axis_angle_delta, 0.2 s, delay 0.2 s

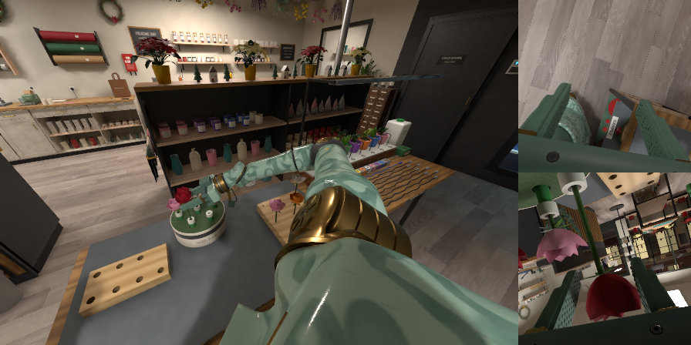R 494 -383 216, 71 62 -35, -64 77 7, 55. L 364 256 332, 18 30 -94, 85 -52 0, 71. Base. Head -66 32. Camera 80 -81 617, 35 -77 -54, -91 -41 0

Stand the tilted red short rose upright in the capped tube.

right position: 0.0 0.0 -4.9; rotation: -0.45 0.44 -0.78 0.1; gripper: 5.4
left position: 0.0 0.0 0.0; rotation: -0.19 0.85 -0.50 0.1
base: 0.0 0.0 0.0
head: 0.1 0.0
